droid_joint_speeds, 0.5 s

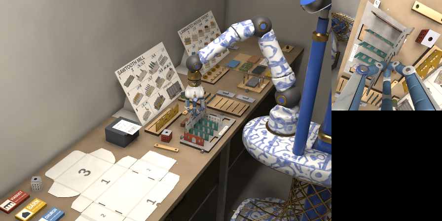R joints 13 25 51 108 -21 60 46, 425 196 103, -3 0 -100, 100 1 -3, 0, tips 0 -9 147, 6 4 146, -6 4 146. Torso joints 515. Base. Camera -367 1712 1180, 45 -72 -53, -85 -53 -1

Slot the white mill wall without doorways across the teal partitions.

[-0.05, 0.06, -0.05, 0.04, -0.06, -0.09, 0.04, 0.99, 0.000, 0.000, 0.000, 0.002, -0.001, 0.002, 0.000, 0.000, 0.000, 0.000, 0.000, 0.000, 0.000]
